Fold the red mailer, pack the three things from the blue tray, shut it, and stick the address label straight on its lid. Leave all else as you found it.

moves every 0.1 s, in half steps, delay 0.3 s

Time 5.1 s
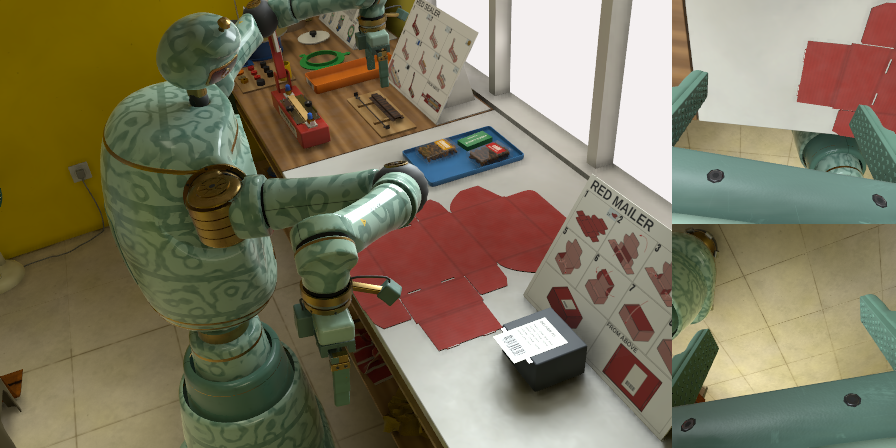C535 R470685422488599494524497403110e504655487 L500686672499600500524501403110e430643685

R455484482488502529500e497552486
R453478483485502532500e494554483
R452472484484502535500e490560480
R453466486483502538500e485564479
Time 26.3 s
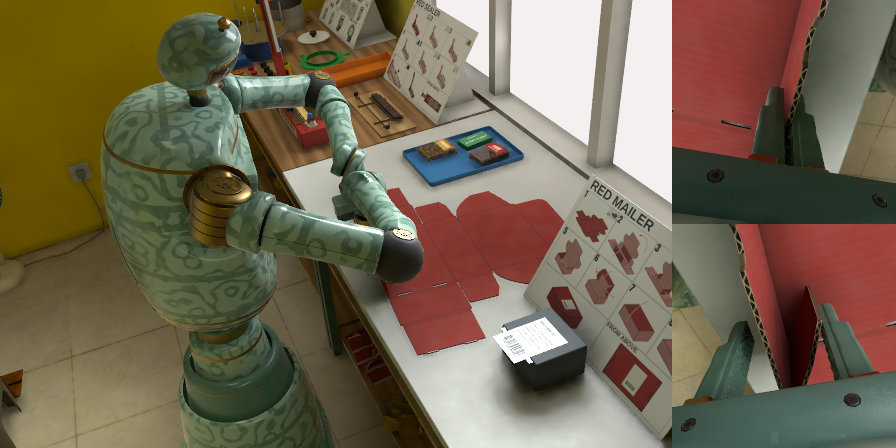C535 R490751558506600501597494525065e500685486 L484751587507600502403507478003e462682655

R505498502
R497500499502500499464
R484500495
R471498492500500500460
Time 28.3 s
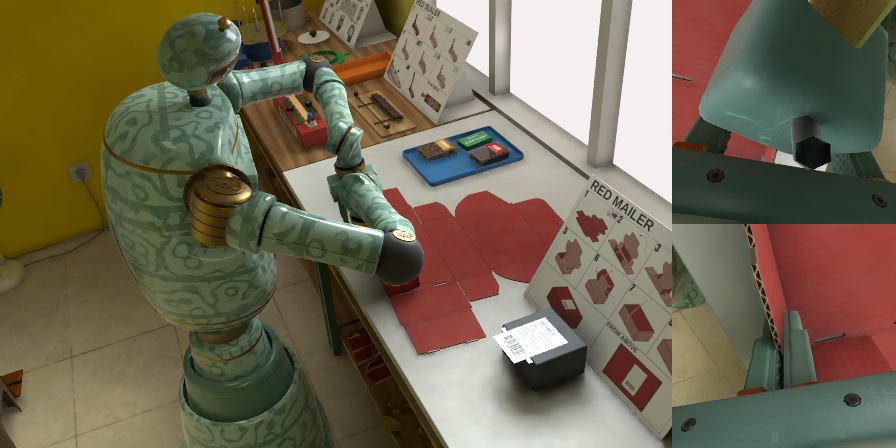C535 R488751557506600502597493525003e500686486 L481737593506600501403506477060e460672662

R499500498 L462518548
L459534552
L471554541
L487568522500500500520
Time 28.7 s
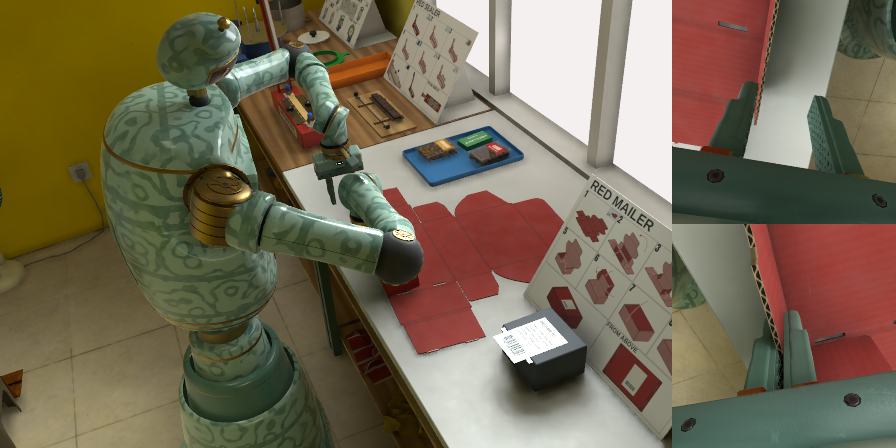C535 R488751557507600502597493525003e500686486 L471734608501600500403501477040e448668676

L500564509
L511548504
L525524501
L538518499
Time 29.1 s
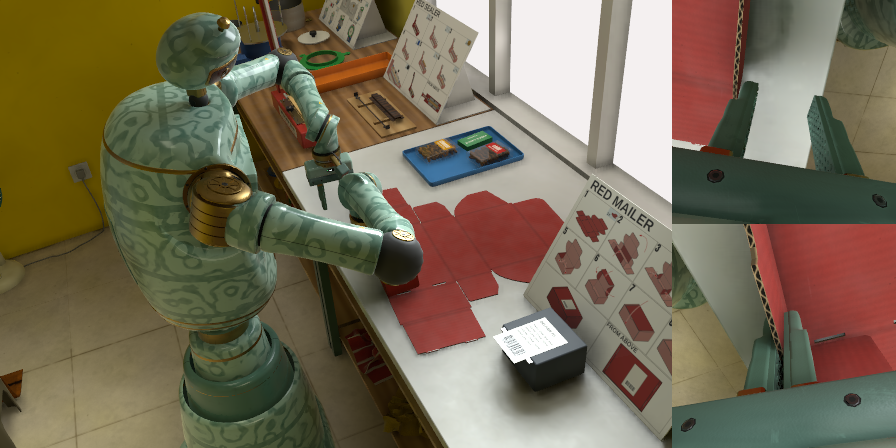C535 R487751557506600502597493525003e500686486 L465747617500600500403499478060e438678682

L549514495
L552510487
L546508470
L537504453
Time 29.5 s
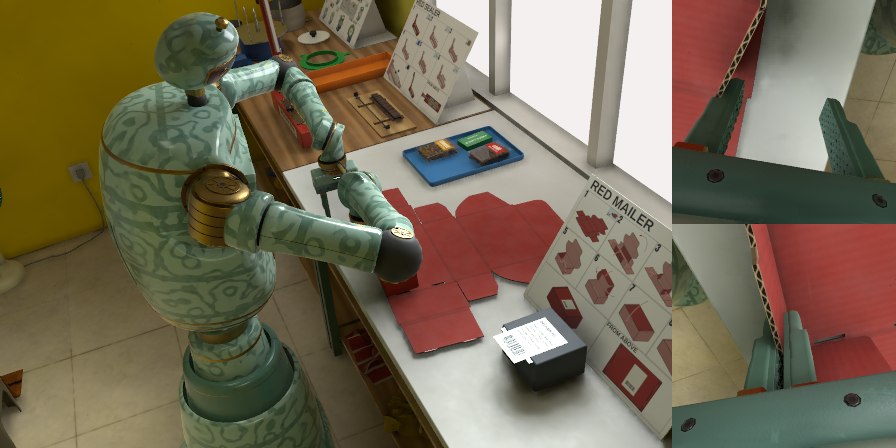C535 R487751557506600501597494524003e500685486 L472750617503600500403503478059e440678680

L527494442
L514496439500500500485
L503498443
L496498448500500500463
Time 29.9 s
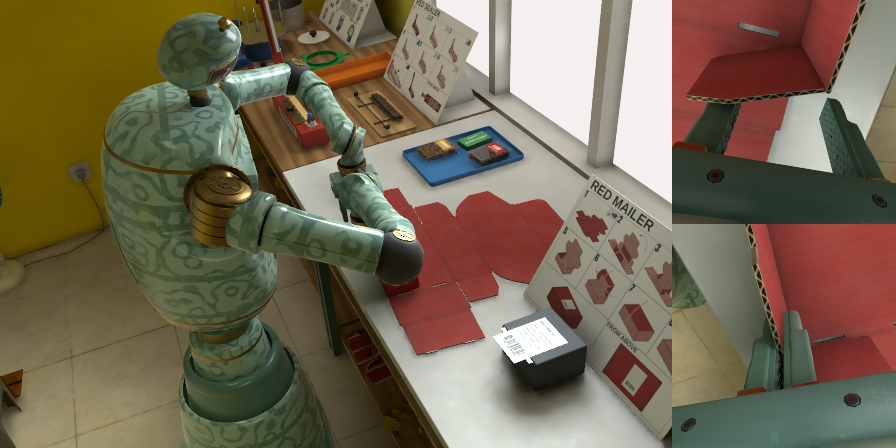C535 R488751557506600502597493525003e500686486 L481751611500600500403500478060e448679673

L495498469499500498500
L498498487499500494500
L499498494499500494500
L499498494500500496500
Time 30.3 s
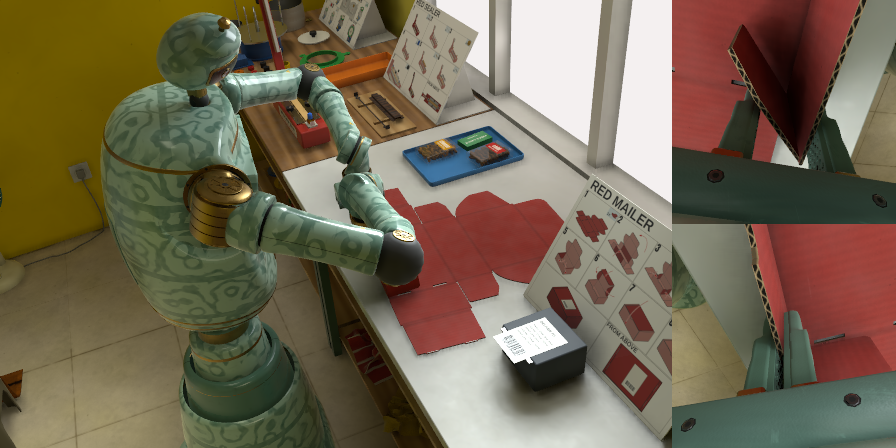C535 R488751557506600502597493524003e500686485 L482751599500600501403500477017e457680664

L499498494499500498497
hold
hold
hold
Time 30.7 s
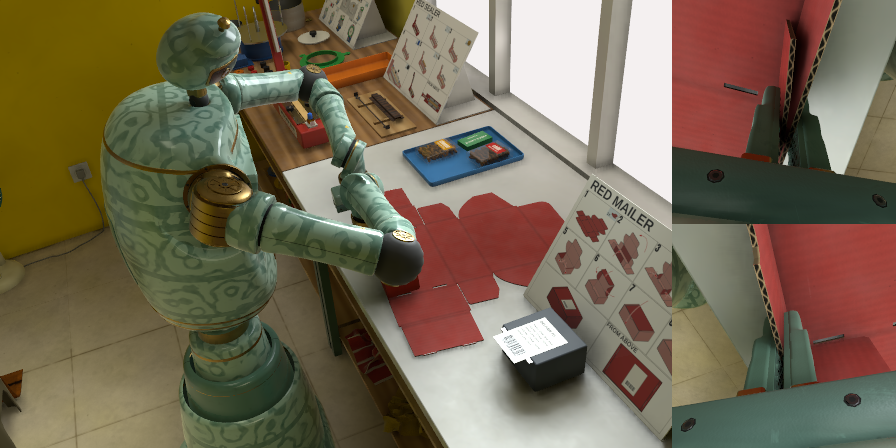C535 R488751556506600502597494523003e500685485 L482751597505600502403506477008e457680663

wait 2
R496498506501496497519 L500496496498500501515
R498498505499496498500
R501500506498496501539 L499498498499500503534
R508500503 L504500503499500503500
R513498503500500500525 L511500504498500501526
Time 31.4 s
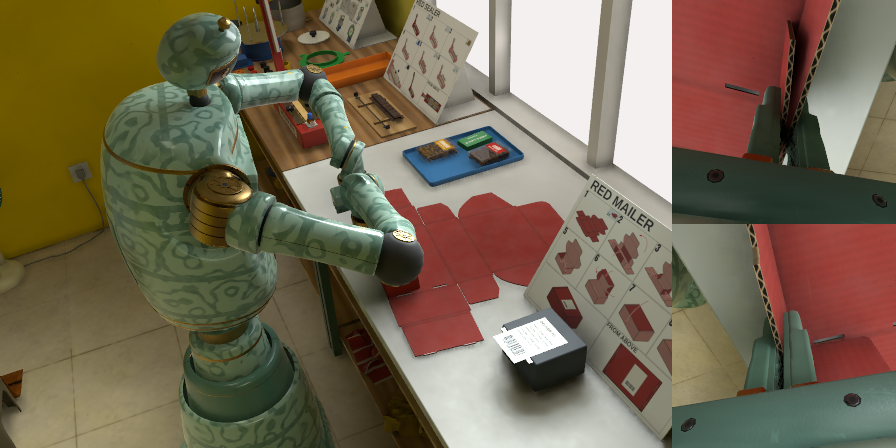C535 R487751557506600502597494524021e500685486 L482751597506600502403507477023e457680663

R517498503 L516500505
R518498504500500500524 L519500506500500500524
R519498506 L518498504
R518496504500500500504 L517494503500500500503
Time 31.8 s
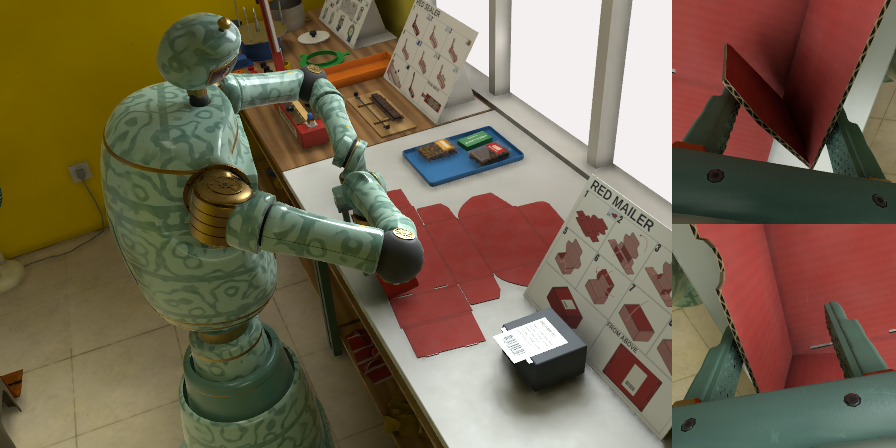C535 R490751557505600501597495525072e500685487 L484751597505600501403505477072e457680663

R513478503499500503500 L513476503499500503500
R508454503500502504500 L508456503498500505500
R513434500498506505500 L513436507499494507500
R526426494498514505460 L521426516499484507460
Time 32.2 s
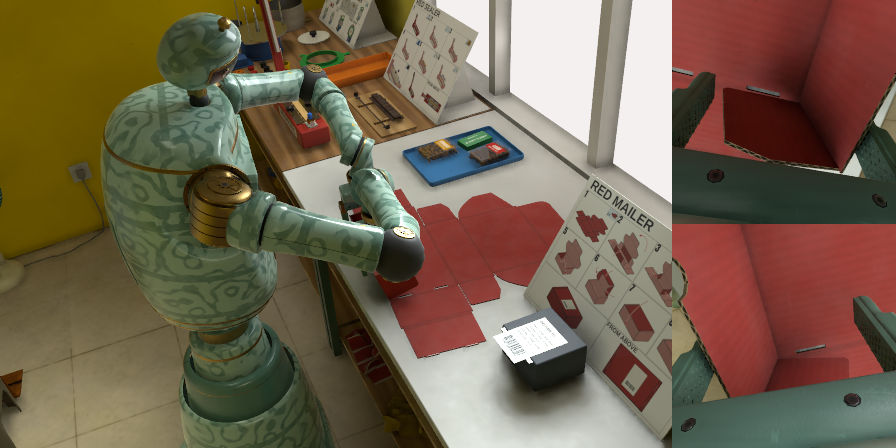C535 R494750559504600501597496525101e501683487 L488750598504600501403505477100e458679663

R545440486500534504460 L536442531499468503460
R561464478501552502460 L546464546501450502460e490476516
R572482470500564500484 L552484559501434502476
R581496466502572499500 L557498565500426500500
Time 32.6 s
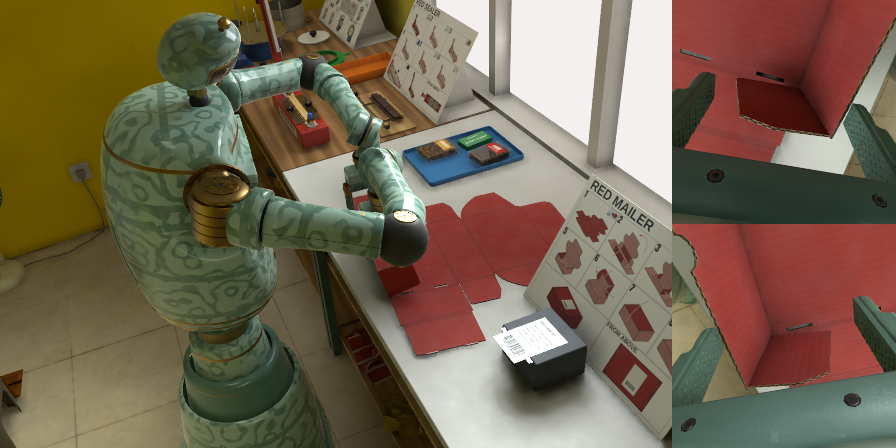C535 R497738558501600500598499520092e503675487 L491737600500600500404500472100e459671664

R581506466503576501500 L559508564498424501500
R580516469503576501500 L559516560498424501500
R577532475503576501500 L559532555498426501500
R572548479505574502500 L556548550496426500500
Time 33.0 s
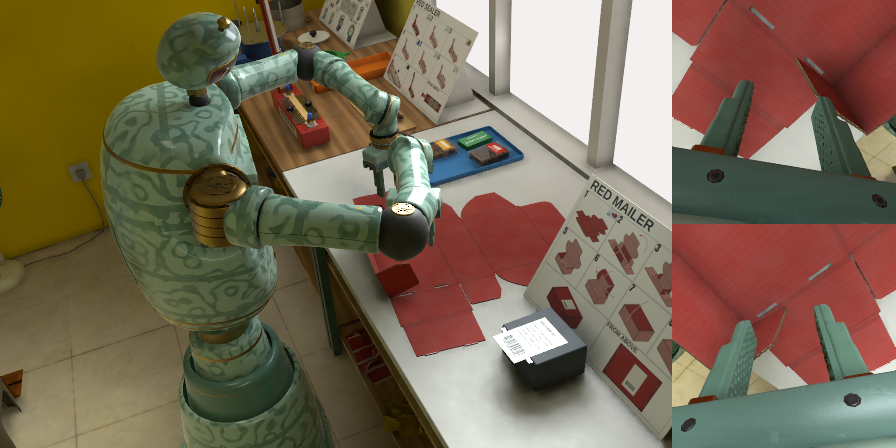C535 R516733552500600500594500466046e502669481 L504733615500600500433500426046e456667668

R568558484508572503500 L556560544494426501500
R563560486507568501500 L553562538494432501500
R551548490504554500500 L541550529495446498500
R535534494504536500500 L528534520496462497500
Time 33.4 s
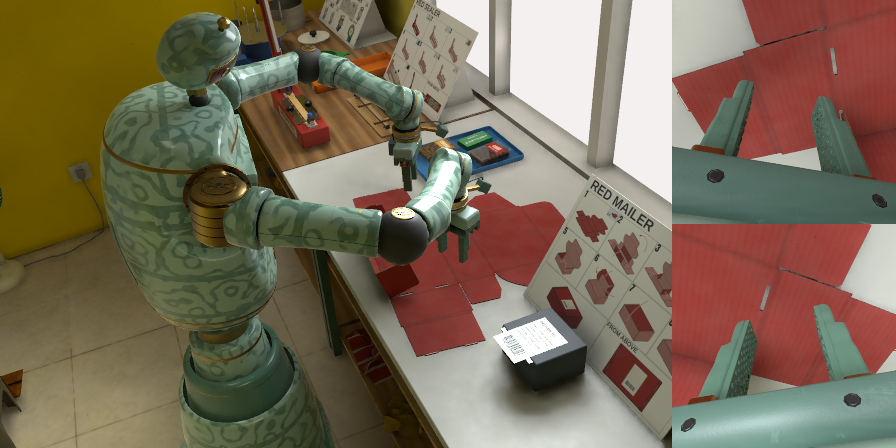C535 R533742547498600503559504419046e502674482 L517742627499600497485497401046e458671665

R516518496502518499500 L513518509499482498500
hold
L499500498
hold
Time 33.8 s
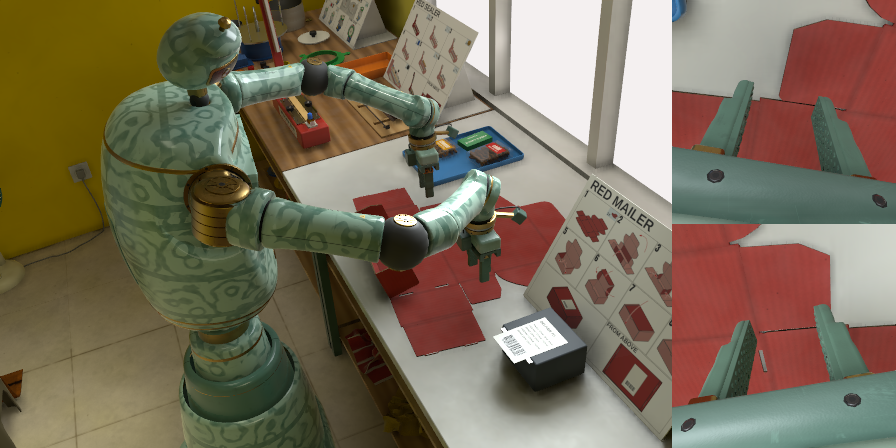C535 R543752545498600507526507404046e502678486 L525751633501600493522493403046e460676661

hold
hold
hold
L499498498
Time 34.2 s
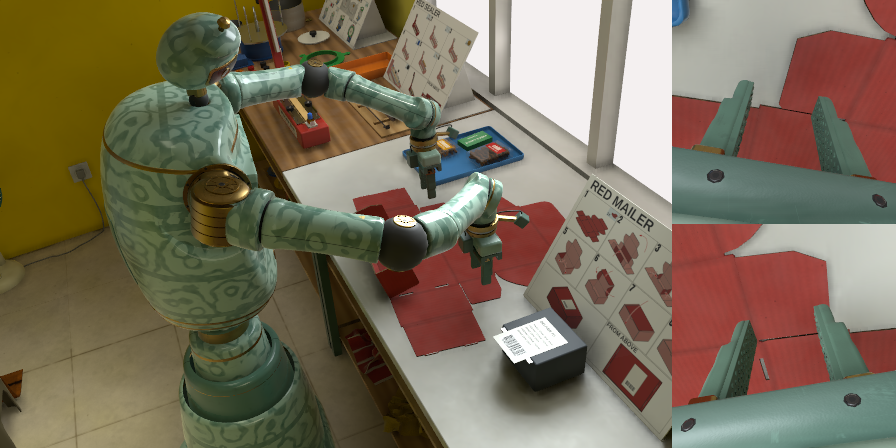C535 R543752545498600506525507403046e502678486 L525752633501600493522493403046e459676661

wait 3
R502514490500504500500 L504512491
R505528479500506500500 L512524483500502500500
R507534474502506499500 L514530479500504500500
R506532477502504499500 L515528481500504500500
R502528486500502500500 L508524489
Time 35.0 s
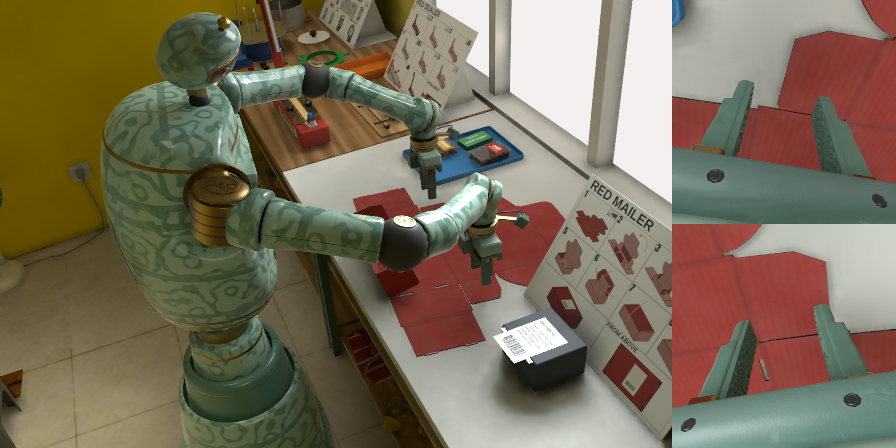C535 R543754544498600506524506403046e501680485 L526754632501600493522493403046e461678659

R500522496 L503520496
R498516501 L500518500
R500512500 L497514499
R499506498 L497508499
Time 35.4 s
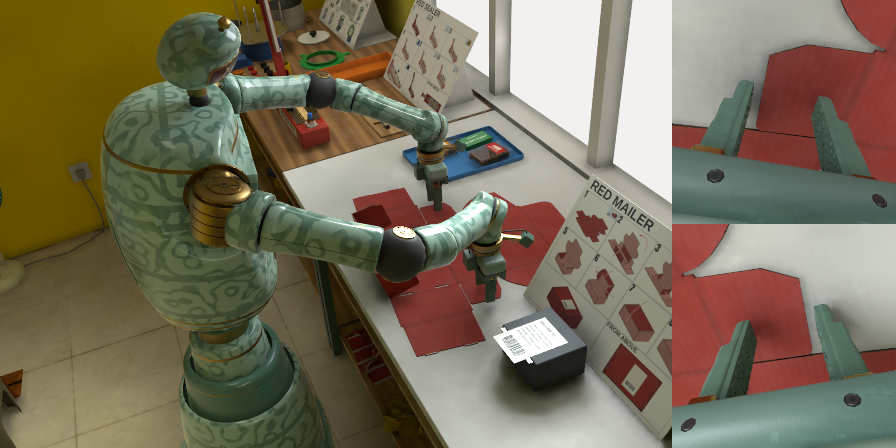C535 R544761540498600507521507403046e500683484 L529760628501600493520493402046e463682653

hold
hold
R498506510 L498506496
R496506518 L499506494
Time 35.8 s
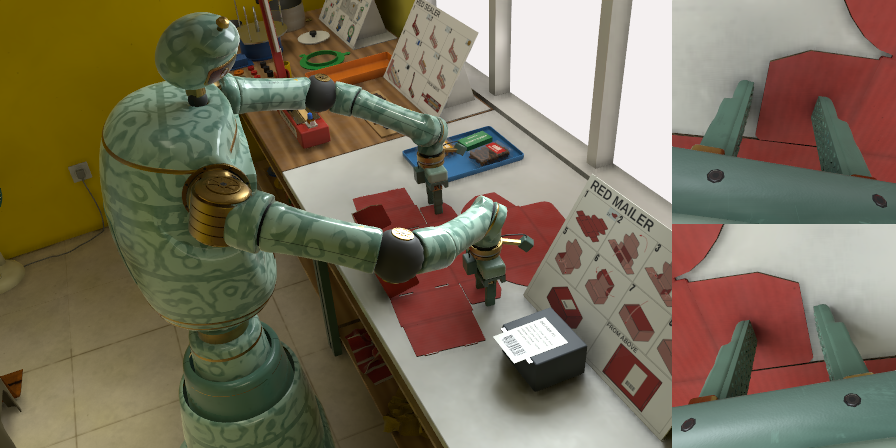C535 R544762540499600507521507402046e500684485 L529761629501600494520494402046e463683653

R495506521 L500504487
R496506515 L502504481
L503504479
L504504476
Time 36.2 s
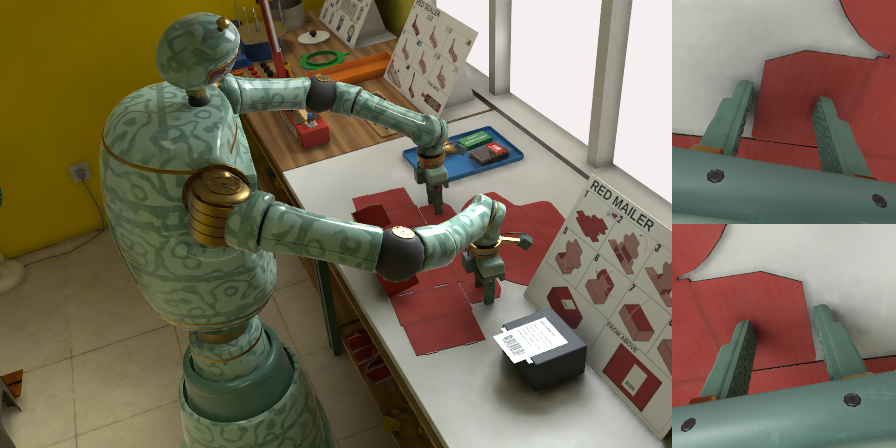C535 R544762541499600506521506402047e500684486 L529761628501600495520495402047e463683653

L502496477490502498500
L502488477485502496500
L503478479482500496500
L503470479478500496500
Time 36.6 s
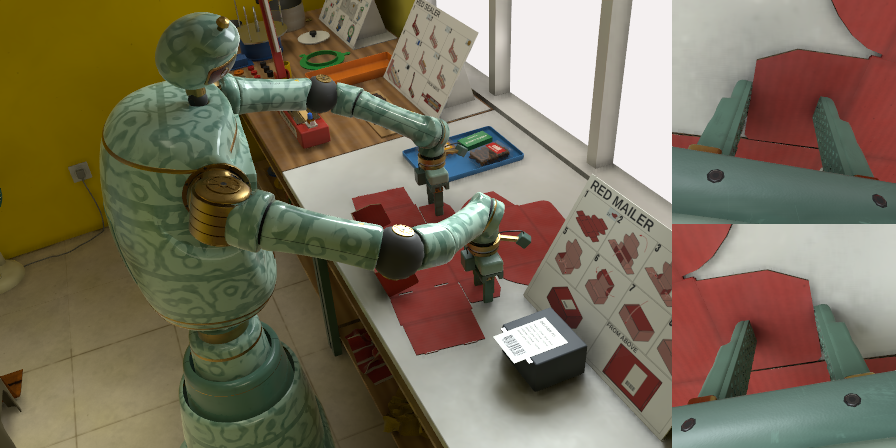C535 R544762542499600506521506402047e500684487 L529761627501600494519494402049e464683652

L504466478475500495500
L504464473473502496500
L504462469473502496500
L506462463470500495500e491494518
